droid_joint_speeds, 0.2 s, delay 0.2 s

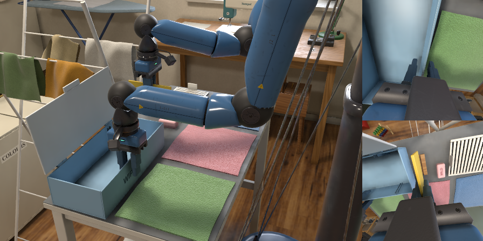R joints -25 24 83 0 -106 25, 528 -4 162, 0 0 -100, 0 -100 0, 8. L joints 8 4 92 0 -96 -99, 458 273 62, 0 0 -100, -100 0 0, 30. Torso joints 805. Base. Camera -4 1001 679, 34 -81 -48, -92 -38 -1

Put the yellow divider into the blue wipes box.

[-0.18, 0.12, -0.21, -0.03, 0.12, 0.17, 1.00, 0.16, 0.03, 0.56, 0.22, -0.52, -0.10, 0.69, 0.000, 0.000, 0.000, 0.00]
